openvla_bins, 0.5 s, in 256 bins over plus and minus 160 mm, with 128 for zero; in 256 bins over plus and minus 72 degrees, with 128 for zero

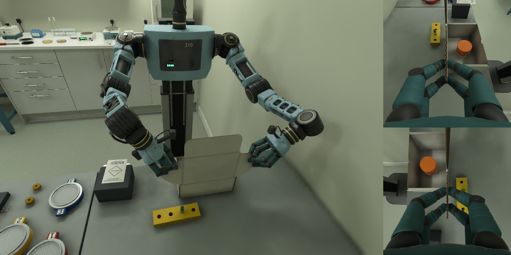R -71 128 627, 46 65 61, 19 60 -78, 0, tips 19 -5 130, 19 6 131, -19 6 130, -19 -6 130. L 217 116 691, -76 59 26, -20 -59 78, 0, tips 18 5 130, 19 -7 131, -19 -7 131, -19 5 130. Base. Camera 1469, 4 -80 -60

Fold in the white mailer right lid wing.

128 123 135 127 147 143 0 128 128 129 128 128 128 128 128 128 128 128 128 125 122 136 129 108 113 0 128 128 128 128 128 128 128 128 128 128 128 128 128 128 128
